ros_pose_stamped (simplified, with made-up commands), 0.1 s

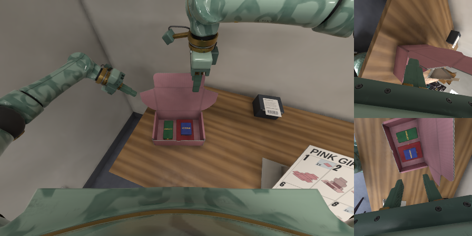R 442 -60 1137, 1 0 -100, 100 -3 1, 42. L 540 203 982, 0 -71 -70, 0 -70 71, 0. Base. Head 0 57. Camera 110 0 1440, 54 0 -84, 0 -100 0
right_pose: {position: {x: 0.4424, y: -0.0601, z: 1.1375}, orientation: {x: 0.716, y: 0.698, z: 0.002, w: 0.004}}
right_gripper: {position: 0.0422}
left_pose: {position: {x: 0.5400, y: 0.2027, z: 0.9819}, orientation: {x: 0.923, y: -0.002, z: 0.001, w: 0.385}}
left_gripper: {position: 0.0000}
base: {forward: 0.0000, left: 0.0000, turn_left: 0.000}
head: {pan: 0.002, tilt: 1.000}

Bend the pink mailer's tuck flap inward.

right_pose: {position: {x: 0.4910, y: -0.0508, z: 1.1400}, orientation: {x: 0.710, y: 0.704, z: 0.002, w: 0.003}}
left_pose: {position: {x: 0.5404, y: 0.2031, z: 0.9817}, orientation: {x: 0.923, y: -0.003, z: 0.000, w: 0.385}}
base: {forward: 0.0001, left: 0.0001, turn_left: 0.000}
head: {pan: 0.004, tilt: 1.000}
